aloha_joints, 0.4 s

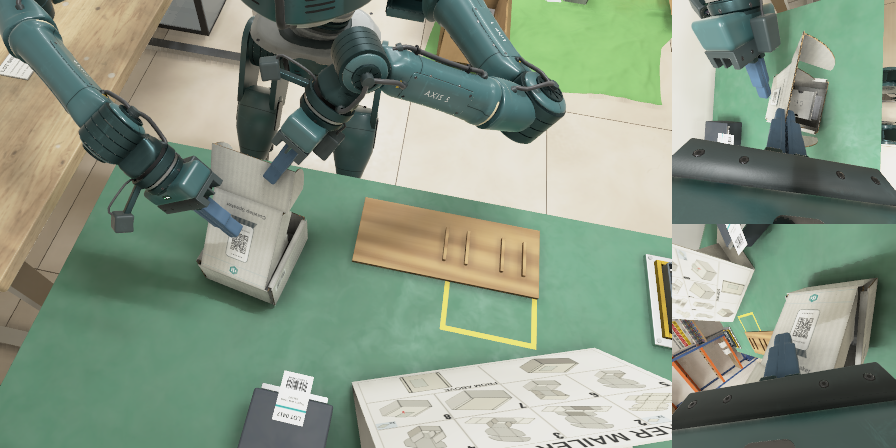R joints 97 25 -98 81 -60 50 -126, 543 32 175, 9 66 -74, -11 -74 -67, 0. L joints 77 42 -56 114 82 -82 -37, 472 83 239, 35 -47 -81, -88 13 -46, 1. Torso joints 360. Base. Camera 849 246 829, -47 -9 -88, -23 97 3
[1.347, 0.738, -0.982, 1.992, 1.434, -1.429, -0.643, 0.01, 1.689, 0.431, -1.703, 1.407, -1.043, 0.875, -2.197, 0.00, 0.360, 0.000, 0.000, 0.000]

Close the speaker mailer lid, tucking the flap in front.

[1.332, 0.759, -0.979, 2.039, 1.392, -1.400, -0.637, 0.00, 1.687, 0.421, -1.705, 1.408, -1.050, 0.865, -2.185, 0.00, 0.360, 0.000, 0.000, 0.000]
